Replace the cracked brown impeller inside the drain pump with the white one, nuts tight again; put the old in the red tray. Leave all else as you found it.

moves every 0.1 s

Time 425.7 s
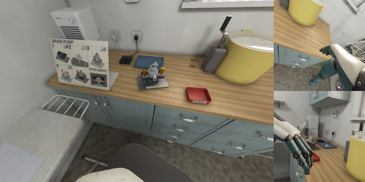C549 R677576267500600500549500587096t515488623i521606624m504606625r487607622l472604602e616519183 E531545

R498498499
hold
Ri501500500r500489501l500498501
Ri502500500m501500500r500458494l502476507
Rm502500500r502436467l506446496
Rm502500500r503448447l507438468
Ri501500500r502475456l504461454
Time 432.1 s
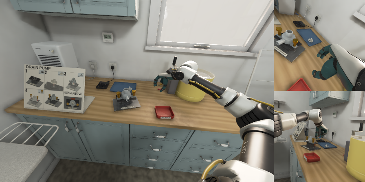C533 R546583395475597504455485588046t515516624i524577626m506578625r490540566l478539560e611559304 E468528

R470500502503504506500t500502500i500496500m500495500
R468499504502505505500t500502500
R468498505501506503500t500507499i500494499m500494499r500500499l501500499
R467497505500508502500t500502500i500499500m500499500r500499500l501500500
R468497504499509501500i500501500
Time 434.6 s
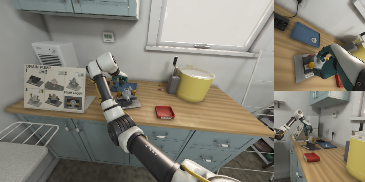C533 R480584391500600500538500593037t515521624i524573626m506573625r490540566l479539560e496586312 E468528

hold
hold
R499498498
R499497497
R499496497
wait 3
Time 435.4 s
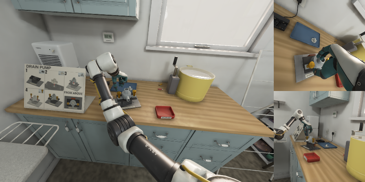C533 R479583390500600500538500593037t515521624i524573626m506573625r490540566l479539560e495586312 E468528

R499510499500499500500
R499521499500498500500t500505500i500495500m500495500
R499529499
R500526499t500505500i500494500m500495500
R500517498t500504500i500494500m500495500
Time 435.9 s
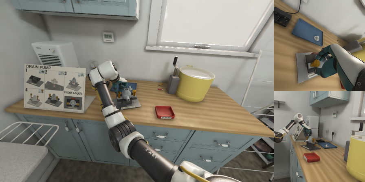C533 R479594390500600500536500593027t515526624i524567626m506568625r490540566l479539560e497593310 E468528

Rt500504500m500495500
Rt500504500i500499500
Rt500503499i500497499m500499499r500500499l500500499
Rt500507498i499495498m500498498r500500497l500500498
Rt501509497i499493498m500496498l500500497
Rr500500497
Rt501509498i499493499m500495499r500500497l501501497
Rr500500497
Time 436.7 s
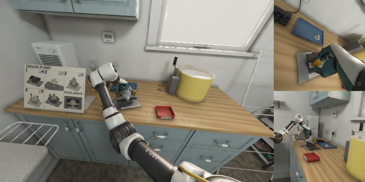C533 R479595390500600500536500593021t515529624i524565625m506564625r490540563l479539557e497594309 E468528

Ri499493498r500500497l501501498
Rr500500497l500500498
R499498498500488500500t502514496i499490497m500494497l500500498
R499498498500468500500t502516495i498490497m500493497r500501497l500500498
R500498498500452501500t502517495i498489497m500492497l500501498
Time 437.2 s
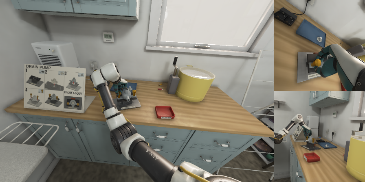C533 R479595390500600500519500598020t515529624i524565625m506564625r490540559l479540553e499596309 E468528

R500498499500445501500
R499498498500444500500t501519494i498487496m500491497r500501499l500501499
R499498498500443500500t501522493i498486496m500490496l500501499
R499498498500443500500t502524492i498485496m500489496r500501499
R499498497500443500500r499501499
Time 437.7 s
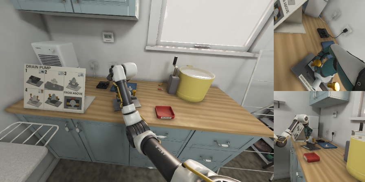C533 R479595390501600500431500573019t515530624i524565626m506564625r490542557l478542551e514598318 E468528

R499498497500444501500
R499499497499443501500i498486495r499501499
R499498497499455501500
R500498497499475501500
R500498496
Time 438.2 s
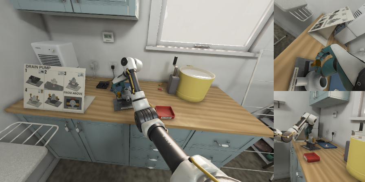C533 R479595390500600500400500503019t514529624i524564625m506563625r489543556l478542551e521586326 E468528

hold
hold
R500498497499503499500t503513497i499493498m500494498
R500499497499508499500t501500500i500500501m500499500
R500499497500528499500t500498500i500502500m500502500
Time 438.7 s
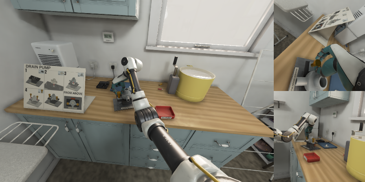C533 R479595390500600500400500506020t513528624i524564626m506564626r489543556l478542551e522587326 E468528

R500499497500550500500t501496500i500504500m500504500
R500499497500563500500t501495500i500506499m500505499r500499502l500499501
R500499499500564500500t501496500i499505499m500504499r500498506l500500503
R499499499499564500500t501498500i499502500r500499505l500499504
R499499499500564500500t501505500i499496500m500497500r500499508l501498508
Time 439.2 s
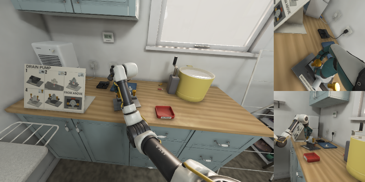C533 R479595390499600500446500584032t514523624i524570625m506570625r490541560l478541554e511600316 E468528

R499498499500565499500t501506500i500491500
R500498499500565499500i500495500m500496500
R500497498500550499500t500505500i500501500m500496500
R500498498501529498500t500499500i500502500m500495500
R500498498500494499500t500502499i500496499m500499500
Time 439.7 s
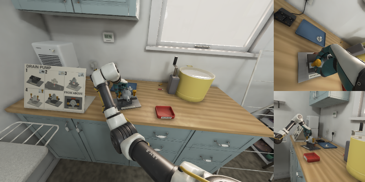C533 R479595390499600500531500595023t515528625i524567626m506566625r490540566l478539560e498595309 E468528

R500498499500461499500t501510497i499492498m500497498r500500498l500500498
R500498499500441500500t501515496i499490498m500495497r500500497l501500497
R500498498501437500500m500494497
R499498498501437500500t501516495i499490497m499494497r500500497l501501497
R499498498500436500500t502518494i498489496m499493497r500500497
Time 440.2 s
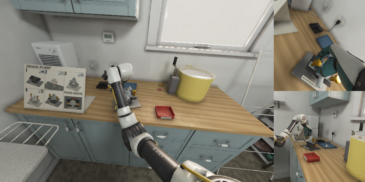C533 R479595390500600500450500586020t515530624i524565626m506565624r490540563l479540557e510600315 E468528

R499498498500435500500l500500498
R499498498500435501500t502517495i498490497m500493498r500500498l500500498
R499497498500445501500t501508498i499495499m500497499r500500499l500500499
R499497498499462501500t500499500i501500500m500501500r500500501l500500501
R499497497500495501500t500498500i501502500m500503500
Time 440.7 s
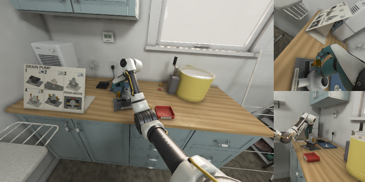C533 R479595390501600500400501510021t514529624i524565625m506565624r490540560l478540554e521588326 E468528

R499498497500531501500t500497500i500504500m500504500
R500498498500556500500
R500498498500563500500i500502500m500501500
R500498499500564500500t501499500i500501500r500500502l501500501
R499498499500564500500t501498500m501501500l500500502
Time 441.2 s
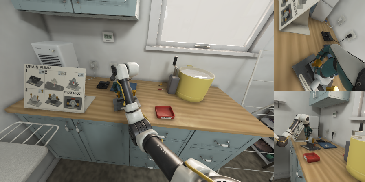C533 R479595390500600499436500577027t514526624i524569625m506568624r490540562l478540556e513599317 E468528

R500498499501564500500t501504500i499495500m501497501r500500504l500499504
R500498499501565499500i500495500l500499503
R500497499501558498500t500504500i500495500m500496500
R500496498501542498500t500501500i500501500m500499500
R500497498501513499500t501506499i499497499m500496499
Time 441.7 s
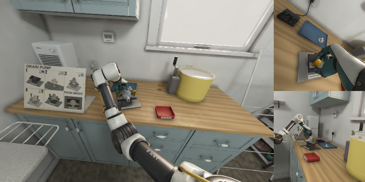C533 R479595390499600500527500596023t514528624i524566626m506566626r490540566l478539560e498595309 E468528

R501498498500476500500t502513496i498493498m500493497r500500497l501501498
R501498499500449500500t503519494i498489497m499490496
R500498499501437500500t502518494r500500497l501501497
R500498499501436500500t500518495i499489497r500500497l501500498
R499497499501436500500l500500498
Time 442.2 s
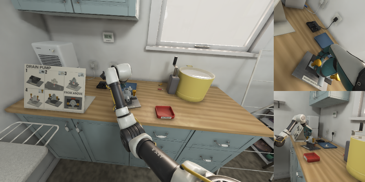C533 R479595390500600500457500590020t516530624i523565625m506565625r490540562l479540557e509600314 E468528

R499497498500436500500r500500497l500500498
R499498498500434500500t500518494l500500498
R499498498500439501500t500512496i499493498m500495498
R499497498500455502500t501503500i500499500m500499500r500500501l500500501
R499497498500480501500t501499500i500502500m500502500
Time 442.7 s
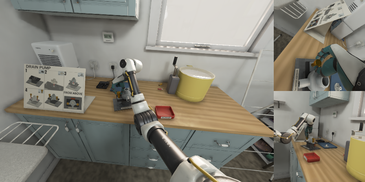C533 R479595390500600500401500513020t515529624i524565625m505565625r490540560l479540554e521588326 E468528

R499498498500518500500t501497500i500504500m500504500
R500499498500548500500t500497500i500504500m500504500
R500498497500562501500m500502500
R500497498500564501500t500498500
R499498499500564500500m500501500r500500502l500500502
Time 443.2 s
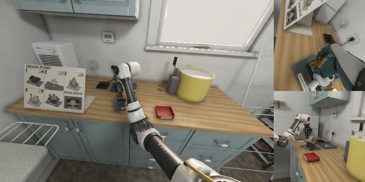C533 R479595390499600499430500571028t516525624i524569625m505569625r490540561l478540556e515598318 E468528

R499499499500564499500t499506500i500495500m501496500r500500505l501499504
R500498499500565499500t499505500
R500497499501563499500t500505500i500495500
R500496498501549499500t500501500i499499500m500499500
R500497498501527499500t502509498i499496499m500497499r500501499l500500499
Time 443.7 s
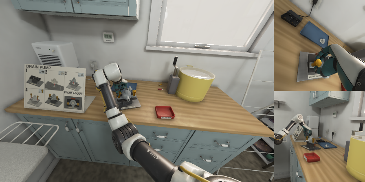C533 R479595390499600499523501597023t514528625i524566626m507567626r490540566l479539559e499596309 E468528

R501497499501491499500t502516495i498493498m499493497r500500497l500500497
R501498498500458499500t503520493i498490497m499490496
R501498499501440500500r500500497
R501497499501437500500t501519494i499488497m500490497r500500497l501501497
R500497499501437500500t500518494
